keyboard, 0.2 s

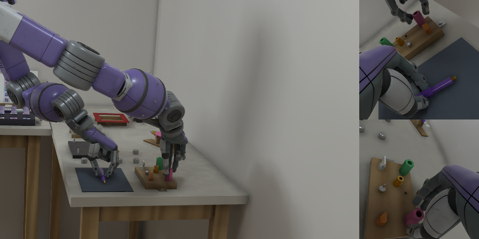R 8 475 1631, 0 100 0, 27 0 96, 32, tips 15 23 124, 24 70 126, 6 70 125, -10 40 66. L -181 511 1655, 0 100 0, -97 0 -26, 7, tips 15 -35 123, 25 -57 125, 7 -58 125, -10 -42 57. Base. Camera 528, 2 20 98, 100 -8 0

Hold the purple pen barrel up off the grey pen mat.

R> x1 L> x7 thumb 2 1 1
